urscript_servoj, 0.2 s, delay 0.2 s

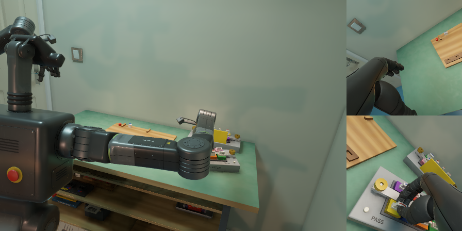R joints 76 101 -64 98 101 -54 -9, 429 -554 91, 3 1 -100, 100 9 3, 2, tips 14 38 124, 23 54 126, 6 56 125, -10 43 56, -22 42 51. L joints 132 36 -62 111 96 -115 75, 385 124 361, 0 0 -100, -100 0 0, 96, tips 15 12 123, 21 -106 124, 4 -106 125, -13 -107 122, -28 -104 102. Torso joints 176. Base. Camera -558 -544 598, 93 10 -34, 14 -99 9
servoj([1.3322, 1.7698, -1.1238, 1.7102, 1.7639, -0.9356, -0.1599]) # right
rq_move(250) # right
set_thumb([0.014, 0.038, 0.124]) # right
set_index([0.023, 0.054, 0.126]) # right
set_middle([0.006, 0.056, 0.125]) # right
set_ring([-0.010, 0.043, 0.056]) # right
set_little([-0.022, 0.042, 0.051]) # right
servoj([2.3064, 0.6240, -1.0837, 1.9369, 1.6710, -2.0055, 1.3168]) # left
rq_move(0) # left
set_thumb([0.015, 0.012, 0.123]) # left
set_index([0.021, -0.106, 0.124]) # left
set_middle([0.004, -0.106, 0.125]) # left
set_ring([-0.013, -0.107, 0.122]) # left
set_little([-0.028, -0.104, 0.102]) # left
set_torso([0.176])
set_base([0.000, 0.000, 0.0000])

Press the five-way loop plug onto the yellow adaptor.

servoj([1.3177, 1.7779, -1.1547, 1.7191, 1.7627, -0.8860, -0.1682]) # right
rq_move(255) # right
set_thumb([0.018, 0.061, 0.115]) # right
set_index([0.021, 0.041, 0.120]) # right
set_middle([0.005, 0.046, 0.120]) # right
set_little([-0.021, 0.042, 0.051]) # right
servoj([2.3077, 0.6197, -1.0848, 1.9339, 1.6703, -2.0062, 1.3173]) # left
set_base([0.000, 0.000, -0.0001])
